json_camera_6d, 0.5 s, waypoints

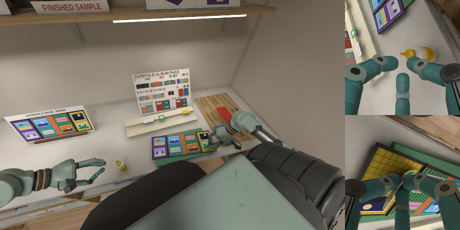R 231 177 683, -41 66 63, -89 -16 -42, 1, tips 0 -11 145, 7 3 144, -6 3 144. L -302 216 485, 60 11 79, 24 92 -31, 14, tips 0 15 147, 13 -7 147, -14 -7 147. Base. Head -29 49. Camera 685, 0 -66 -75
{"right": {"position": [0.231, 0.177, 0.683], "rotation": [0.175, 0.736, -0.654, -0.893, -0.161, -0.420], "gripper": 0.001, "thumb": [0.000, -0.011, 0.145], "index": [0.007, 0.003, 0.144], "middle": [-0.006, 0.003, 0.144]}, "left": {"position": [-0.302, 0.216, 0.485], "rotation": [0.763, -0.380, -0.523, 0.244, 0.918, -0.311], "gripper": 0.014, "thumb": [0.000, 0.015, 0.147], "index": [0.013, -0.007, 0.147], "middle": [-0.014, -0.007, 0.147]}, "base": [0.000, 0.000, 0.000], "head": [-0.498, 0.850]}

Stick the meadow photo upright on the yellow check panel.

{"right": {"position": [0.233, 0.192, 0.701], "rotation": [0.170, 0.726, -0.666, -0.984, 0.088, -0.155], "gripper": 0.000, "thumb": [0.000, -0.008, 0.144], "index": [0.003, 0.001, 0.143], "middle": [-0.003, 0.002, 0.143]}, "left": {"position": [-0.303, 0.216, 0.485], "rotation": [0.763, -0.380, -0.524, 0.244, 0.919, -0.311], "gripper": 0.014, "thumb": [0.000, 0.015, 0.147], "index": [0.014, -0.007, 0.146], "middle": [-0.014, -0.007, 0.146]}, "base": [0.000, 0.000, 0.000], "head": [-0.498, 0.850]}
